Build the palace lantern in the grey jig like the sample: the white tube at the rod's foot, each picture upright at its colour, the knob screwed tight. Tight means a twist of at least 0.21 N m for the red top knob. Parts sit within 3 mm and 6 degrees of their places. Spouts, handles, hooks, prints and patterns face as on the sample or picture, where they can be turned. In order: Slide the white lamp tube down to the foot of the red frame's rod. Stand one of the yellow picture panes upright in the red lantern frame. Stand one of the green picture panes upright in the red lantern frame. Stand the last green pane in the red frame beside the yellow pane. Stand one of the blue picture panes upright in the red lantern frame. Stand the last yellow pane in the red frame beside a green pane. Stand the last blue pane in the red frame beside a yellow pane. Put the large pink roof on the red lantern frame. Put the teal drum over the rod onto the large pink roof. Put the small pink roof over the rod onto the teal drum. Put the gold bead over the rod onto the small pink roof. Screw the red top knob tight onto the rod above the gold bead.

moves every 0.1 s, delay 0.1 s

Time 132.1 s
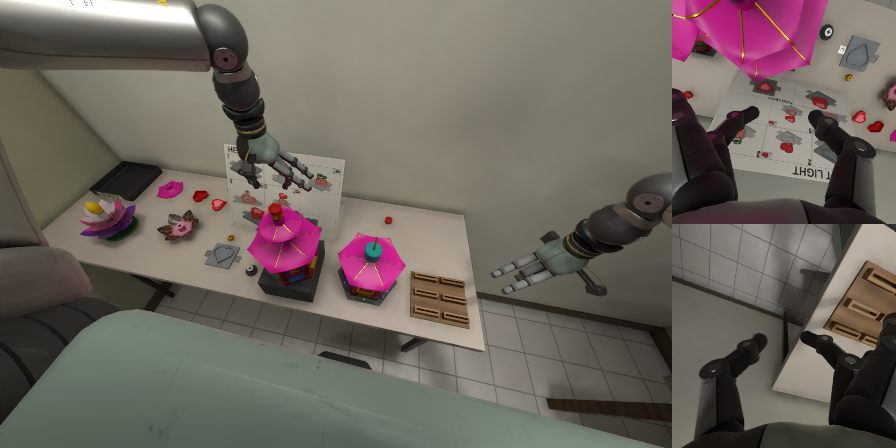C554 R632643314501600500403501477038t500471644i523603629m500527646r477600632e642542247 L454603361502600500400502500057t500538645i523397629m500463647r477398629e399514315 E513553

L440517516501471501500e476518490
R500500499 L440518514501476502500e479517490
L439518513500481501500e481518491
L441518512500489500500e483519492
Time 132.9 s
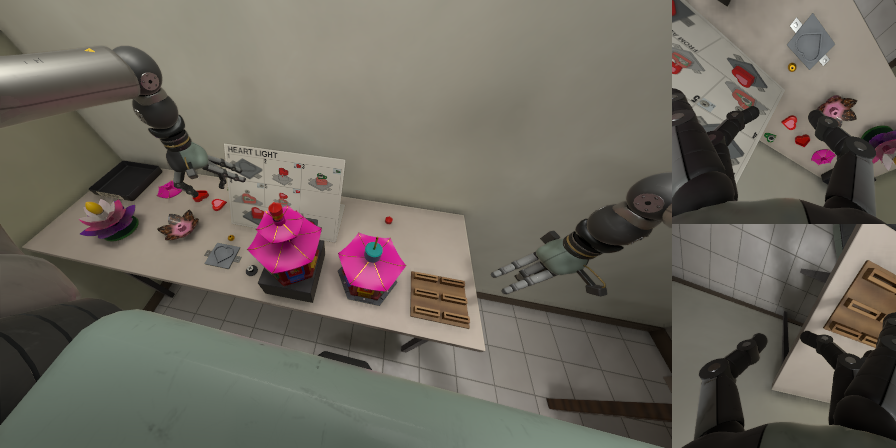C554 R632643314501600500403501477038t500471644i523603629m500527646r477600632e642542247 L401621372501600499411501455057t500538645i523397629m500463647r477398629e380530305 E513553

L441523506
L442525504e498521504
L443527503e500523506
L450527501e503522508
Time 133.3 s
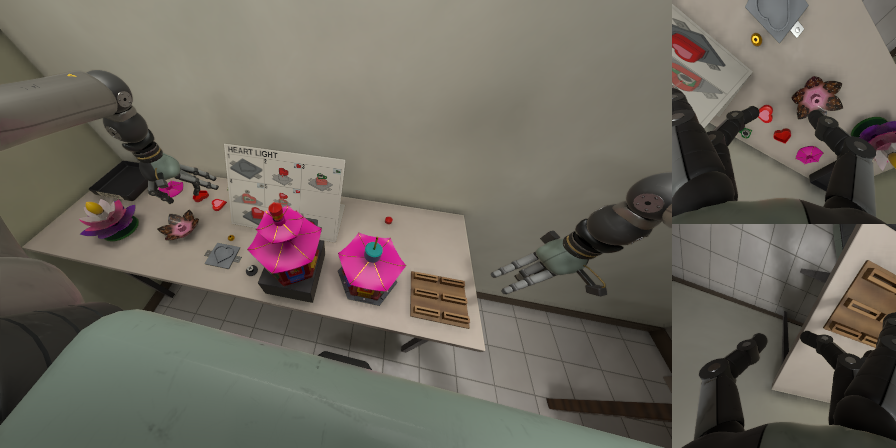C554 R632643314501600500403501477038t500471644i523603629m500527646r477600632e642542247 L375632375501600499410501456057t500538645i523397629m500463647r477398629e377537305 E513553

L459525500e506521510
L474521499
L487515499
L495508499
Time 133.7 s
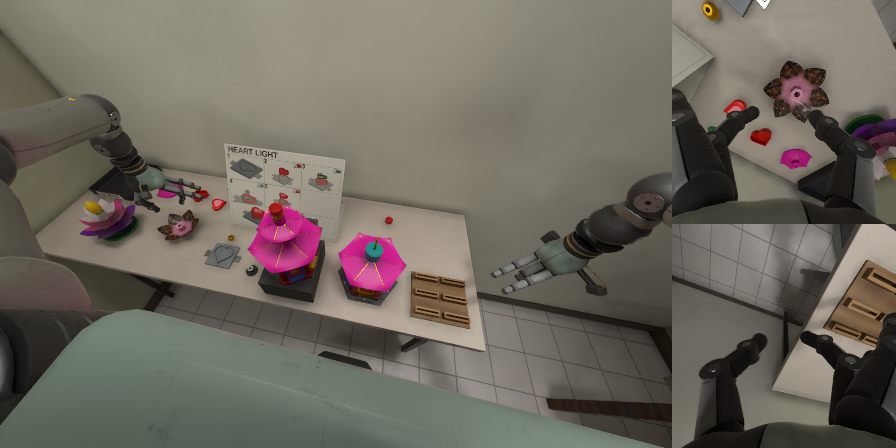C554 R632643313501600500403501477038t500471644i523603629m500527646r477600632e643542247 L360642375501600500410501456057t500538645i523397629m500463647r477398629e379546308 E513553

hold
L501499498
hold
hold
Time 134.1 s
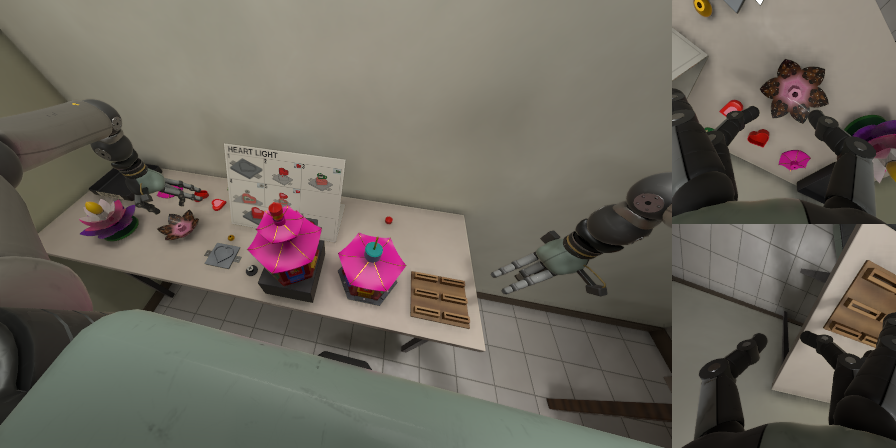C554 R632643314501600500403501477038t500471644i523603629m500527646r477600632e642542247 L359644376501600500410500456057t500538645i523397629m500463647r477398629e379547308 E513553

hold
L501498499
R499500499 L502498499
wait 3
B501503498
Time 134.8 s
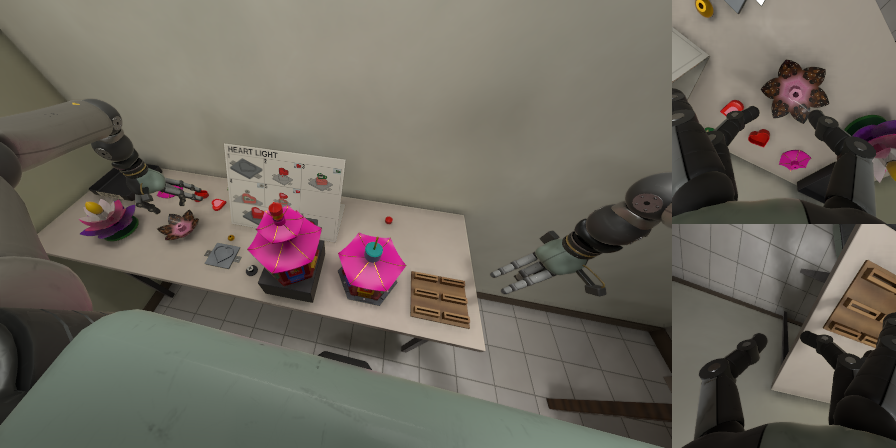C554 R632643314501600500403501477038t500471644i523603629m500527646r477600632e642542247 L359644376500600500410500456057t500538645i523397629m500463647r477398629e379547308 E513553

B503513492
B507526485
L498502500 B511539477
B514549472
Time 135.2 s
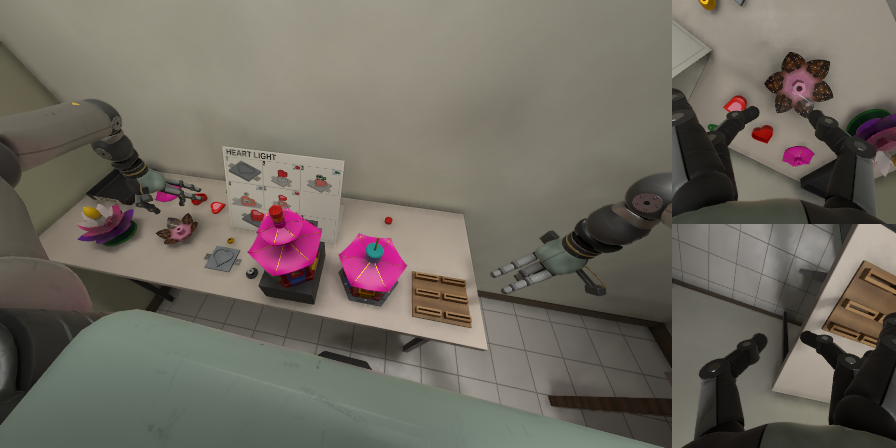C554 R631644314500600500403500477038t500471644i523603629m500527646r477600632e640542248 L358642376500600500410500456057t500538645i523397629m500463647r477398629e377547309 E513553

B516556468
B517558466
B517556466
B515551470
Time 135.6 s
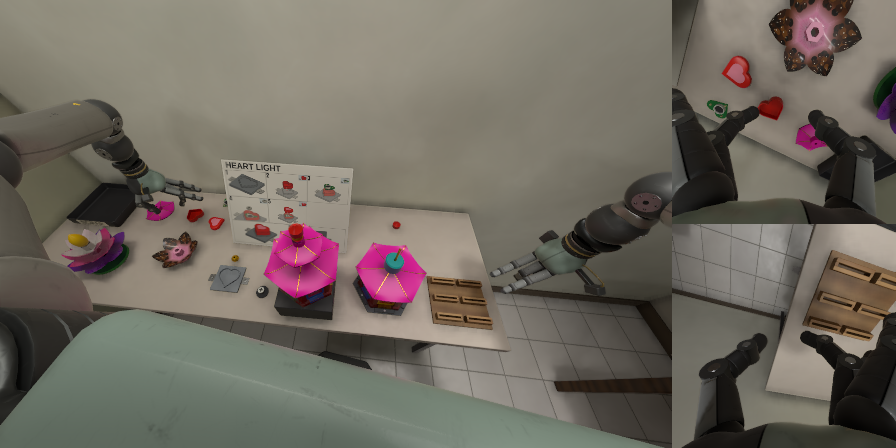C554 R632643314501600500403501477038t500471644i523603629m500527646r477600632e643542247 L359644376501600500410501456057t500538645i523397629m500463647r477398629e380547308 E513553

B512543474
B509532480
B505519488
R503500497500500501500
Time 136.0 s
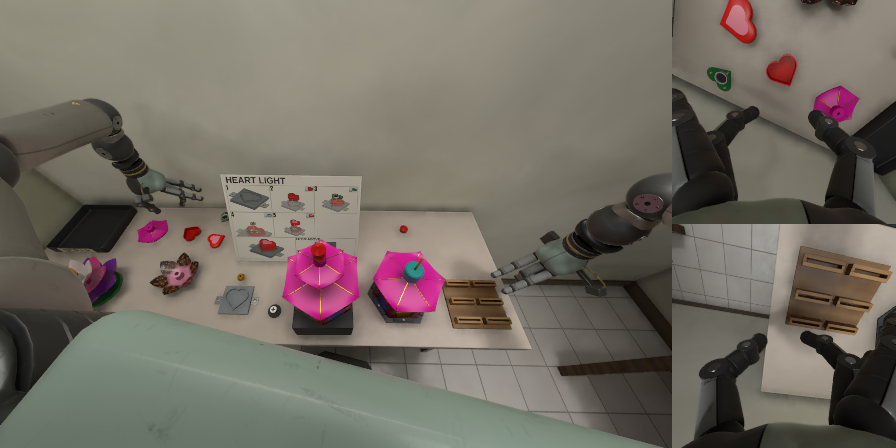C554 R633643313501600500403501477038t500471644i523603629m500527646r477600632e644542246 L360644375501600500410501456057t500538645i523397629m500463647r477398629e380547307 E513553

hold
hold
hold
hold
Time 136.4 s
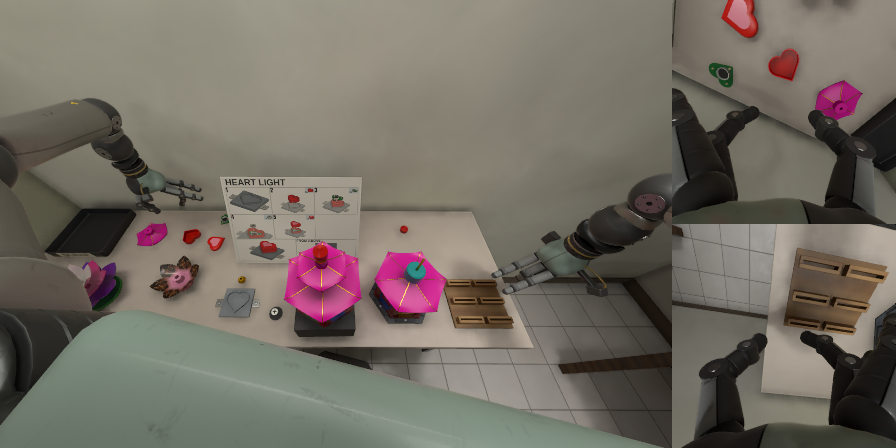C554 R632643313500600500403500477038t500471644i523603629m500527646r477600632e642542247 L359643376500600500410500456057t500538645i523397629m500463647r477398629e378547308 E513553

hold
hold
hold
hold
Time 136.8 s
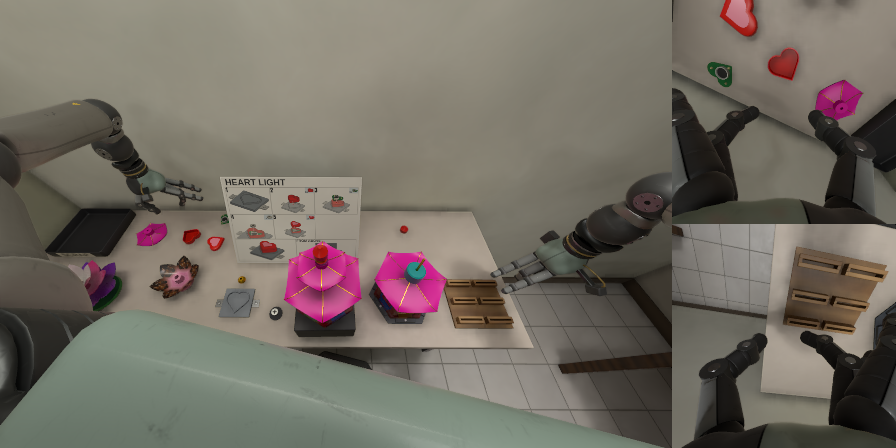C554 R632643313500600500403500477038t500471644i523603629m500527646r477600632e643542247 L359644375501600500410500456057t500538645i523397629m500463647r477398629e379547308 E513553

hold
L491500499502497501500t500498500m500502500
L479503499504493501500t500495500m500505500
L468509497506489502500e493513492
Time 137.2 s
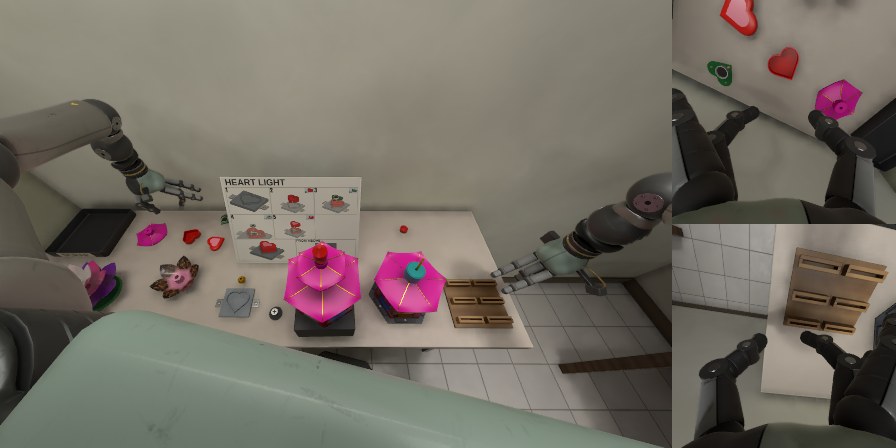C554 R632643313500600500403500477038t500471644i523603629m500527646r477600632e642542247 L358644376500600501411500454057t500538645i523397629m500463647r477398629e378547308 E513553

L461515497508486503500t500495500m500505500e492519491
Re499500503 L457519497508485503500t500495500m500505500e496520494
L457521497508485504500m500506499r500500501e497516497
L464519499507487504500t500499500m500501500
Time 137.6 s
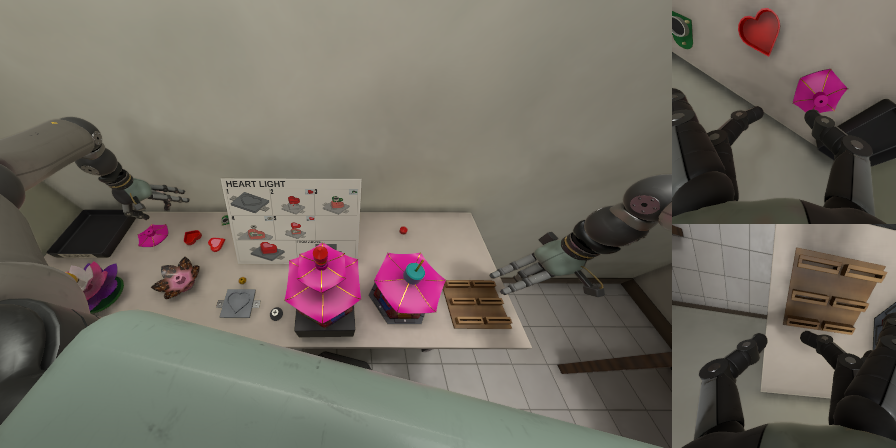C554 R632644314500600500403500477038t500471644i523603629m500527646r477600632e642542247 L341651375495599511422503438047t500533645i523397629m500469647r477398629e376555304 E513553

L469516499506488504500t500498500m500503500
L478513498504493503500t500499500m500499500
L489508499502498501500
L496504499m500499500
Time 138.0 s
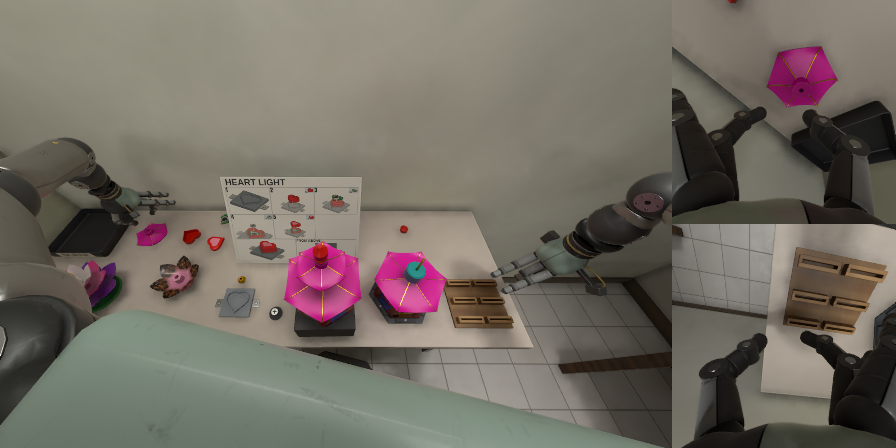C554 R632643314500600500403500477038t500471644i523603629m500527646r477600632e642542247 L327658375488598517433505426041t500531645i523397629m500472646r477398629e376560304 E513553

L499501499
hold
hold
hold
L499507492
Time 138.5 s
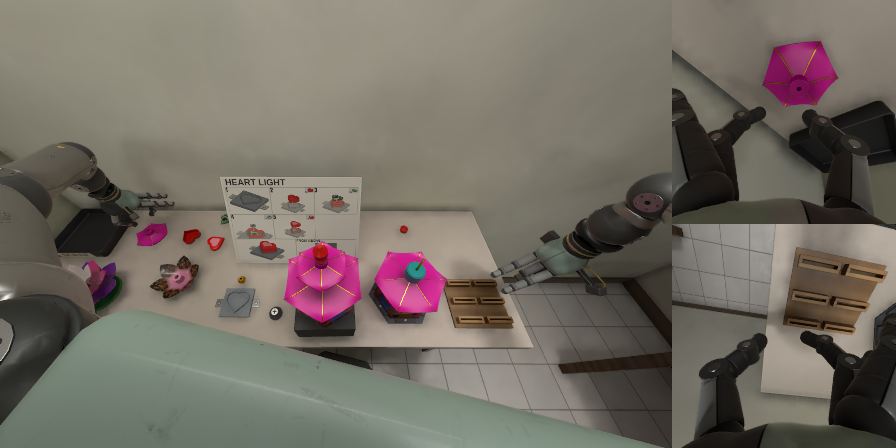C554 R632643313500600500403500477038t500471644i523603629m500527646r477600632e642542247 L326659375488598517433505426042t500531645i523397629m500471646r477398630e377562306 E513553

L497515485501499500500
L497518485
L499518489
L500517494
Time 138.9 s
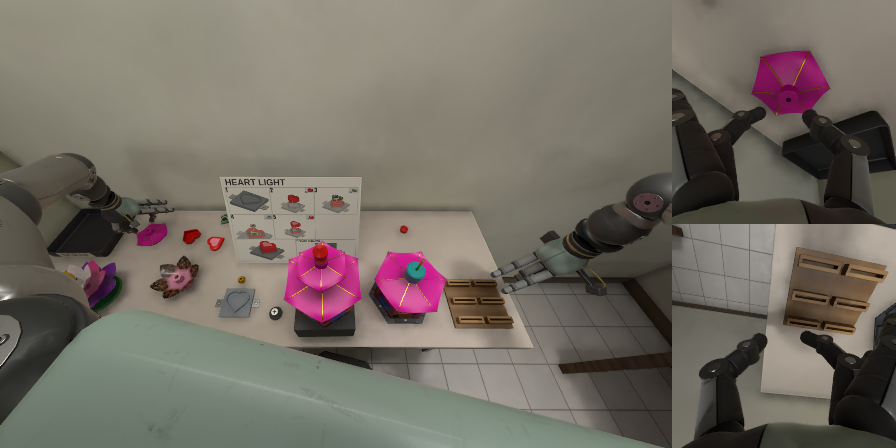C554 R632643314500600500403500477038t500471644i523603629m500527646r477600632e642542247 L325665371488598518434506425042t500531645i523397629m500471646r477398630e375563302 E513553

L501515498t500498500m500501500
L501509500t500495500m500504500
L501503499
Lt500495500m500504500
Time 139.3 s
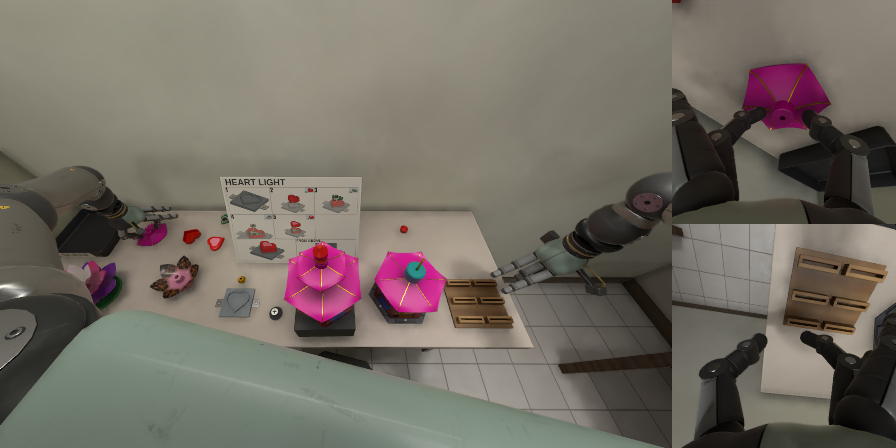C554 R632643314500600500403500477038t500471644i523603629m500527646r477600632e642542247 L325672370488598518434505425040t500530645i523397629m500472646r477398630e376567303 E513553

Lt500495500m500504500
Lt500495500m500504500
Lt500495500m500504500
Lt500495500m500504500
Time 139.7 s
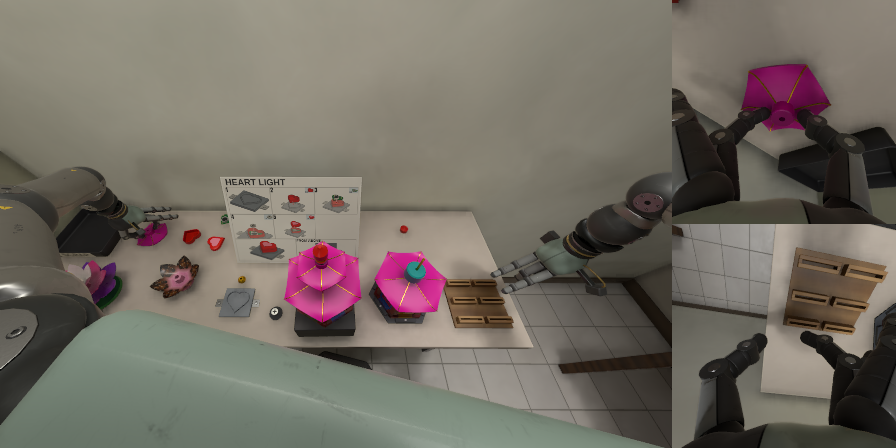C554 R632643314500600500403500477038t500471644i523603629m500527646r477600632e642542247 L325672370488598518434506425030t500524645i523397629m500477646r477398630e376567303 E513553

Lt500495500m500504500
L500499499t500500501m500500501
Lt500494498i500501501m500511497r500501501
Lt500487494i500504504m500522491r500504503
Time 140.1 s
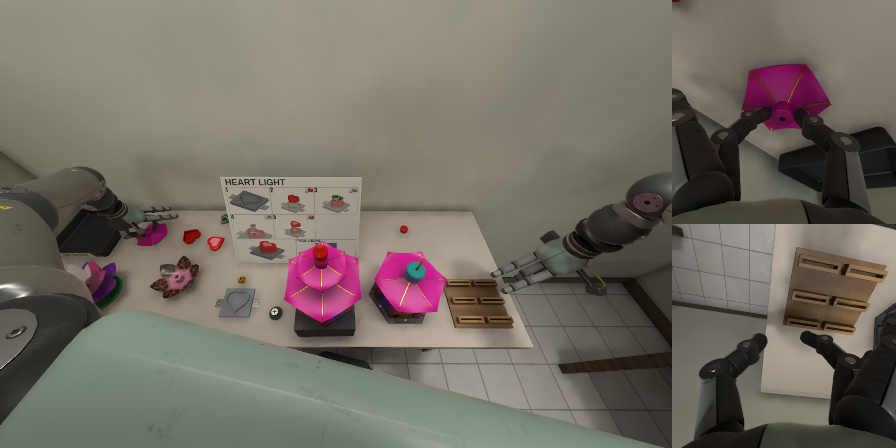C554 R632643314500600500403500477038t500471644i523603629m500527646r477600632e642542247 L325672370488598518434506425024t500521645i523397629m500478647r477398630e376568303 E513553

Lt500481492i500508506m500529487r500506505 E498500
Lt500482492i500507506m500527487r500506505 E481504
Lt500481492i500506505m500528487r500506505 E451510
Li500507505r500506505 E419516
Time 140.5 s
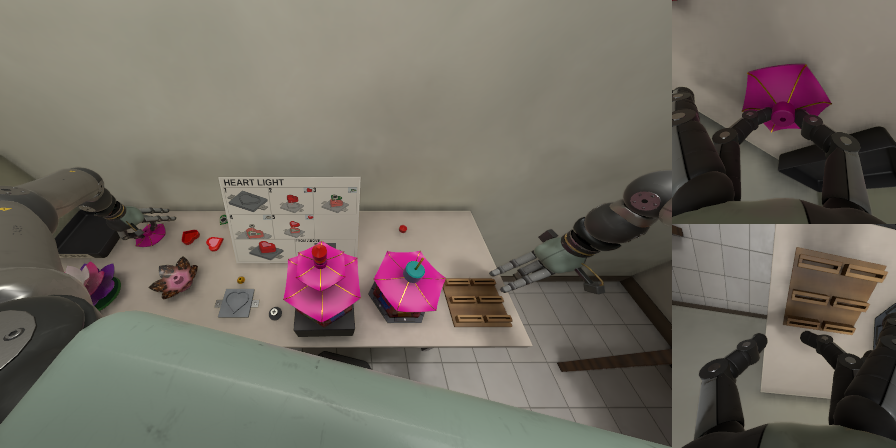C554 R630643316500600500403500475038t500471644i523603629m500527646r477600632e642542250 L322672367487598518435505424021t500519644i523404634m500481646r477403634e375568301 E512554

Lr500507505 E398520
E397520
Li500505503 E417516
Li500506503r500503502
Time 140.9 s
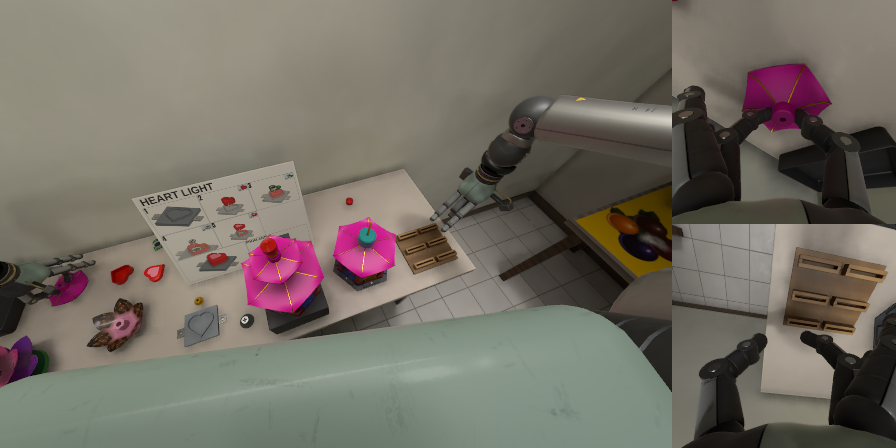C558 R590641360500600500419500441038t500471644i523603629m500527646r477600632e626540303 L285671292482598512468505405021t500519644i523411639m500481646r477410639e359566250 E490558

Li500506503r500503502
Li500505503r500503502
Li500505502
hold
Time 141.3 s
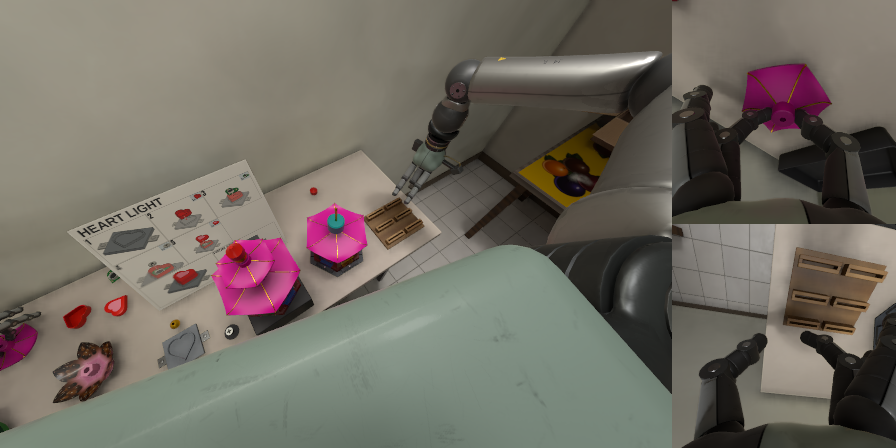C560 R568641374500600500431500428038t500471644i523603629m500527646r477600632e612540323 L279670255480598508485505401021t500519644i523417643m500481646r477413641e359566227 E480560

hold
Li500502501
L502495500
L502486500
L504476504500501499500
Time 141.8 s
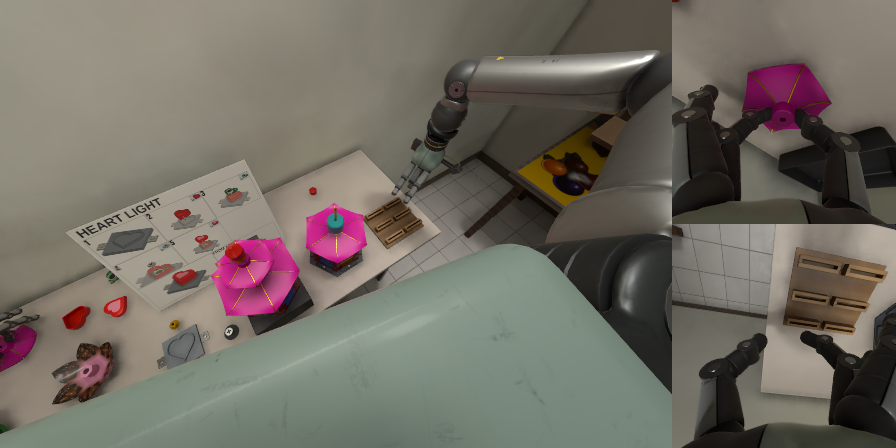C560 R567641374500600500431500428038t500471644i523603629m500527646r477600632e612540324 L279670255480598508485505401021t500519644i523421645m500481646r477414642e358565226 E480560

L512468515501503497500
L520463525503505495500
L527459532504507493500
L531457535504508493500
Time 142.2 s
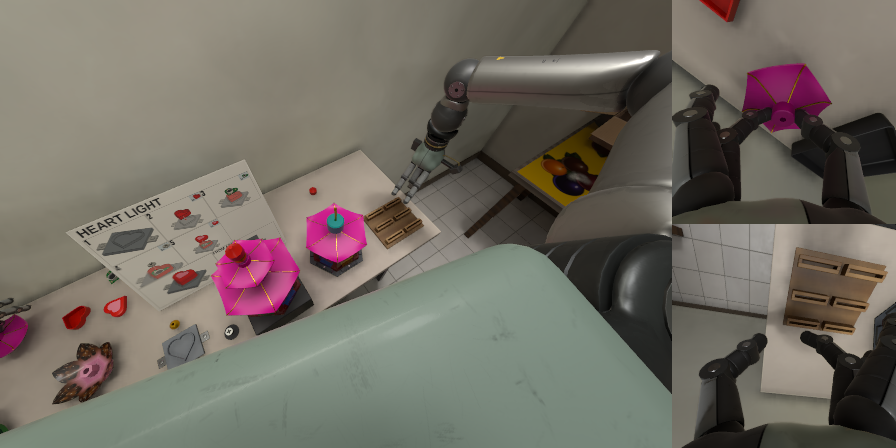C560 R567641374500600500431500428038t500471644i523603629m500527646r477600632e612540324 L283658261484598511481508402021t500519644i523422645m500481646r477414642e357557222 E480560

L534457535504508494500
L535456535504508494500e501481498
L535455533504507495500
L534455532504507496500
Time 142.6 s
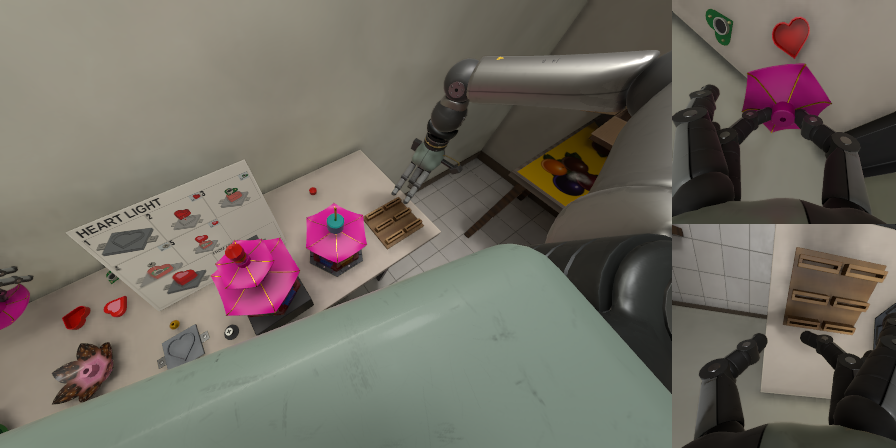C560 R567641374500600500431500428038t500471644i523603629m500527646r477600632e612540324 L297639277495598519470517406021t500519644i523422645m500481646r477414642e357549218 E480560

L534455531504506497500
L535453531504506497500
L535454530504506497500
L536456530504505498500e501484510
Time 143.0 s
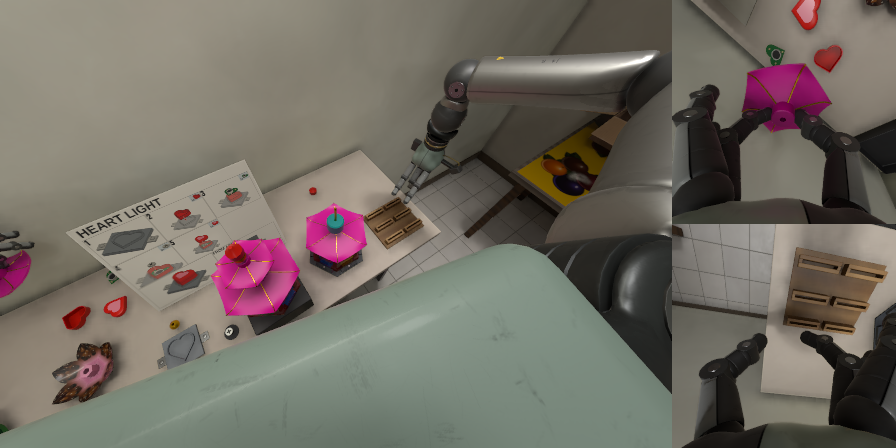C560 R567641374500600500431500428038t500471644i523603629m500527646r477600632e612540324 L312619291502597525462524411021t500519644i523422645m500481646r477414642e357544216 E480560

L540458531503506498500e503475510
L543461530501506499500e504474513
L547466529499506501500e505475517
L552473528498506501500e506475520
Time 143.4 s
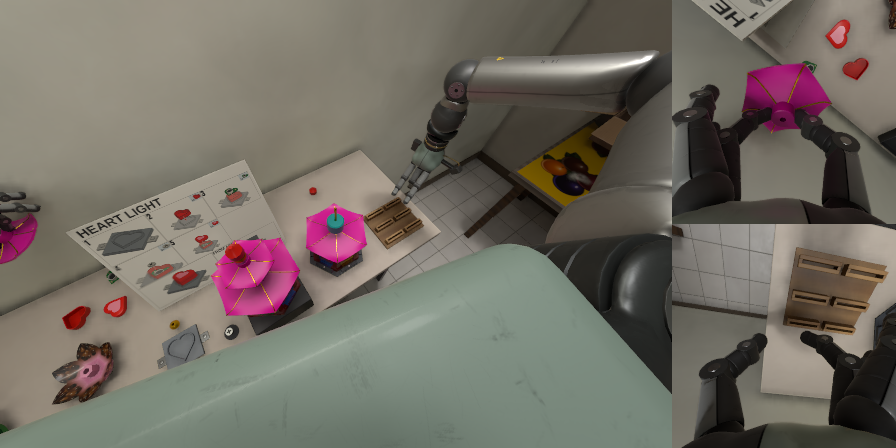C560 R567641374501600500431500428038t500471644i523603629m500527646r477600632e612540324 L329601305506596528455528415021t500519644i523422645m500481646r477414642e358535219 E480560

L556480526497507502500e507476522
L559487523496507502500e509476525
L563493520495507503500e511476528
L563497516494507503500e514475530
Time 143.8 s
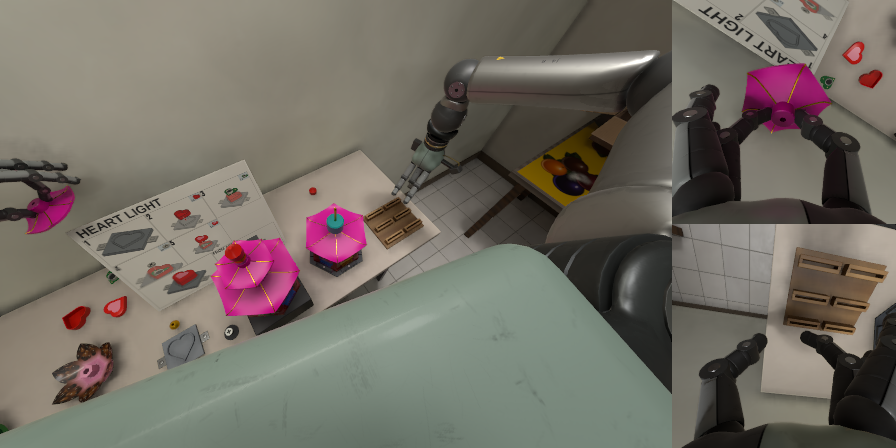C560 R567641374500600500431500428038t500471644i523603629m500527646r477600632e612540324 L353592317505597523446522419021t500519644i523422645m500481646r477414642e361524228 E480560

L564499513494507503500e515477532
L565500510495507504500e516481533
L565500508496508504500e521476533
L565499508497508503500e525476534
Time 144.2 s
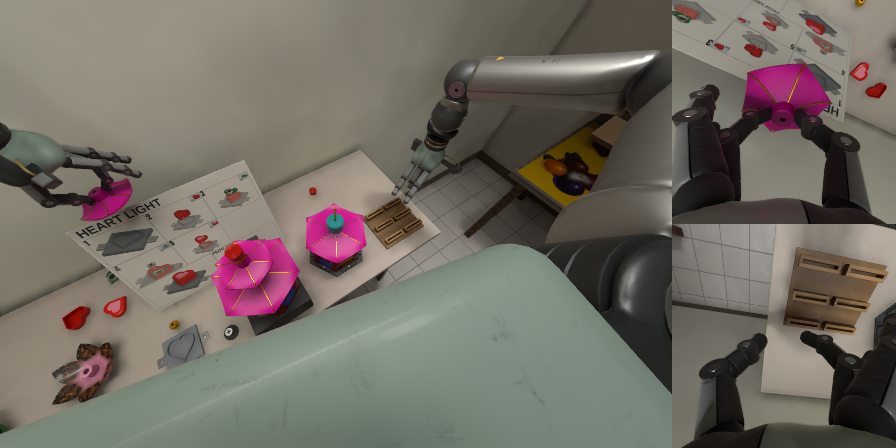C560 R567641374500600500431500428038t500471644i523603629m500527646r477600632e612540323 L381592323501599514437511423021t500519644i523422645m500481646r477414642e367514240 E480560

L565498507498508503500e526481535
L565499506498509503500e527486536
L564501506499510503500e529489536
L565504506500510502500e531491536
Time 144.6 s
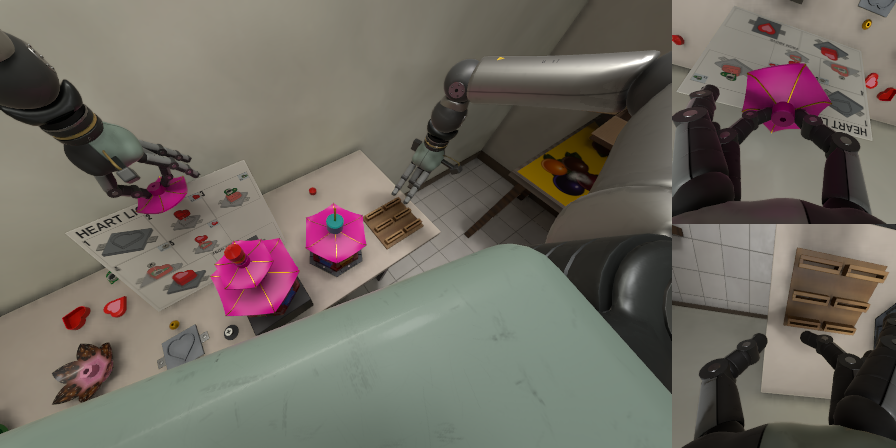C560 R567641374500600500431500428038t500471644i523603629m500527646r477600632e612540323 L409591326496599510427504432021t500519644i523422645m500481646r477414642e378505255 E480560

L563506504501509502500
L564509503501509502500
L563511501501509501500
L563513500502510500500e538501531
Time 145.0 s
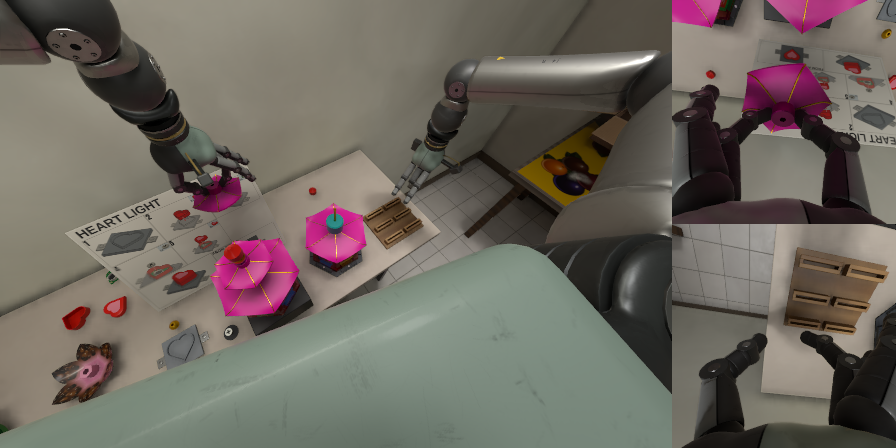C560 R567641374500600500431500428038t500471644i523603629m500527646r477600632e612540323 L437594329493599511418501443021t500519644i523422645m500481646r477414642e393502271 E480560

L561513499504510499500e538501527
L560512497504509499500
L554509495504508498500
L544508494504508498500
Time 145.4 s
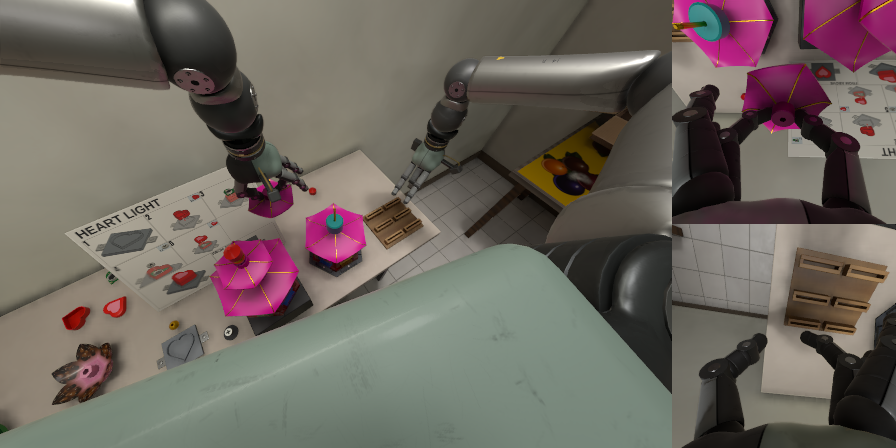C560 R567641374500600500431500428038t500471644i523603629m500527646r477600632e611540323 L465600330494599516411502455021t500519644i523422645m500481646r477414642e409502283 E480560

L532506494503506498500
L519503495502503498500
L508501497
hold
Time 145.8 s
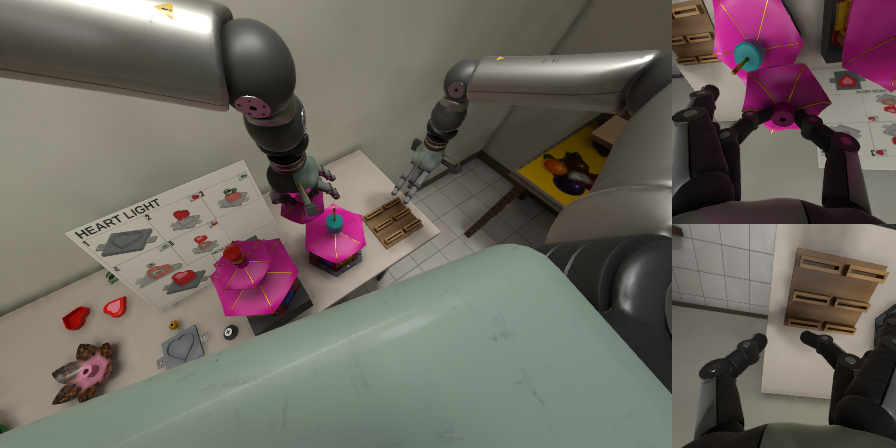C560 R567641373500600500431500428038t500471644i523603629m500527646r477600632e611540323 L480603328498598521407506463021t500519644i523422645m500481646r477414642e418504288 E480560

hold
hold
hold
hold
L497499498
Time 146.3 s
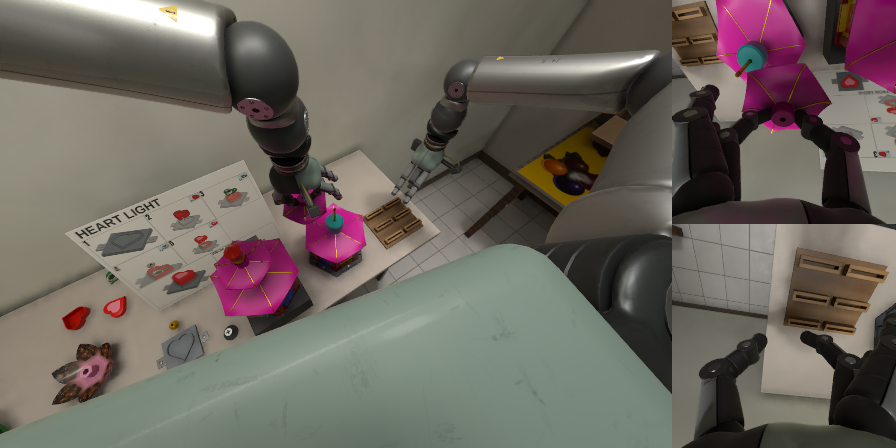C560 R567641374500600500431500428038t500471644i523603629m500527646r477600632e611540323 L481603328498598521407506464021t500519644i523422645m500481646r477414642e418505288 E480560

hold
hold
hold
hold
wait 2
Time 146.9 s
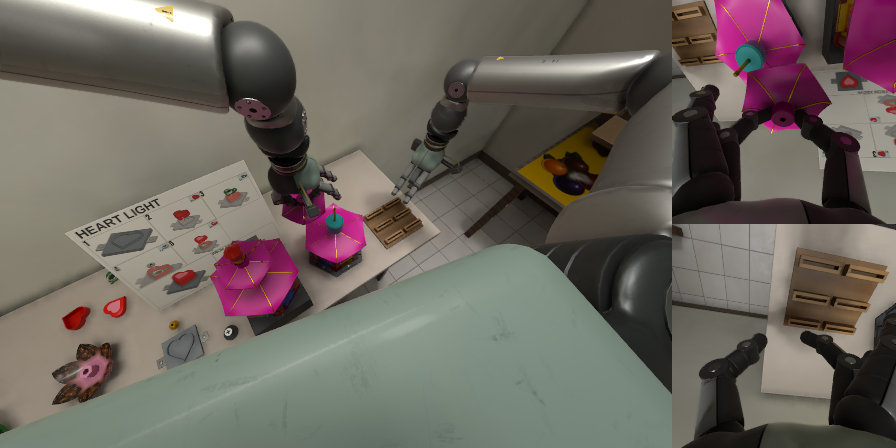C560 R567641374500600500431500428038t500471644i523603629m500527646r477600632e611540323 L480603328498598521407506464021t500519644i523422645m500481646r477414642e418505288 E480560

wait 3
L510501499500501501500e513498503
L523502500500502501500e525499507
L536502501500502501500e534503511
L541504501500502500500e538506512
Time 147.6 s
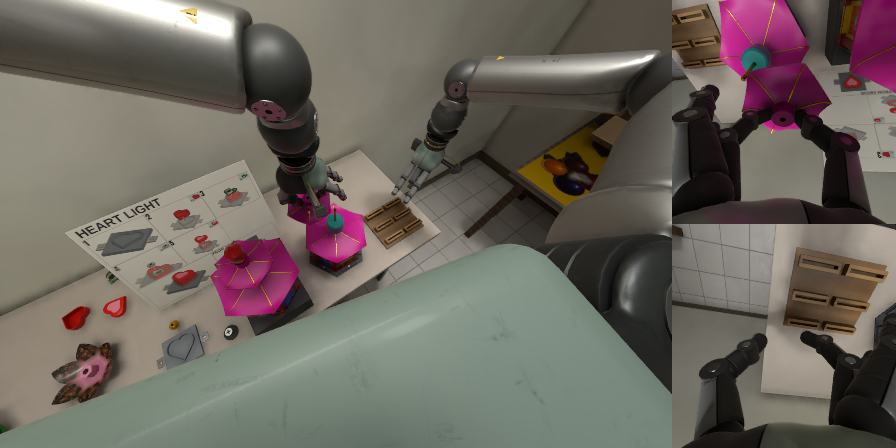C560 R567641374500600500431500428038t500471644i523603629m500527646r477600632e612540323 L485604328498598521407505465021t500519644i523422645m500481646r477414642e423504290 E480560

L530507500500502500500
L515509499
L503506499
hold
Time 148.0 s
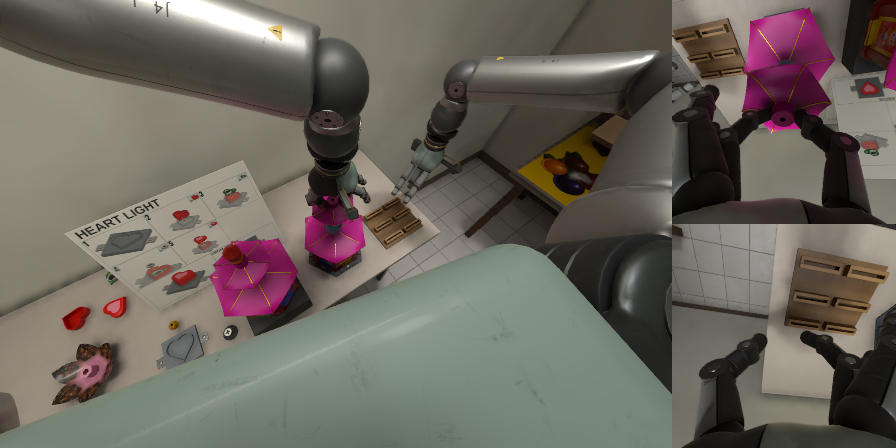C560 R567641373500600500431500428038t500471644i523603629m500527646r477600632e611540323 L497607329498598520406505467021t500519644i523422645m500481646r477414642e434507293 E480560

hold
hold
hold
hold
